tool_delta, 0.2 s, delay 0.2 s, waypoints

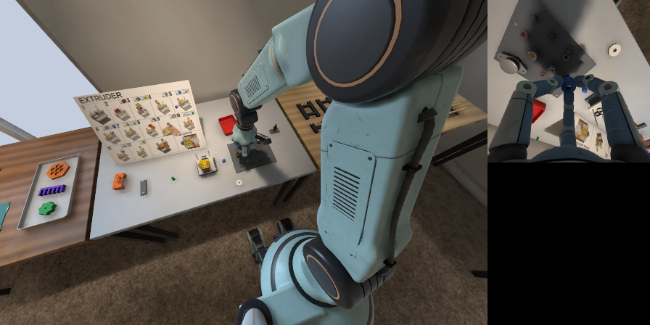R 2 567 377, -2 100 0, -86 -1 -51, 18, tips 0 -18 146, 15 9 146, -14 8 146. Base. Head -17 61. Camera 1450, 0 88 48, 100 0 0

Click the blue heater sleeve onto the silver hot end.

R493421535501500468485t500508497i490494495m510494495 B500500500
